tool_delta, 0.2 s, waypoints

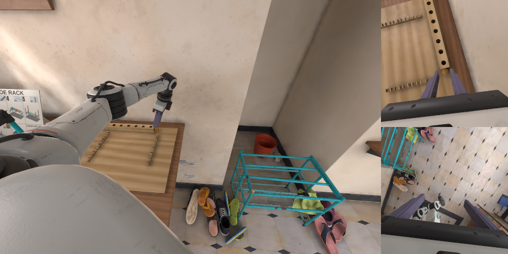R 470 309 -179, 0 100 0, 26 0 -97, 128. L -184 507 641, -34 94 6, 17 0 98, 35. Base. Head 40 40. Camera 575, 0 64 77, 100 0 0

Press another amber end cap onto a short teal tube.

R500500500 L498501509 E499500
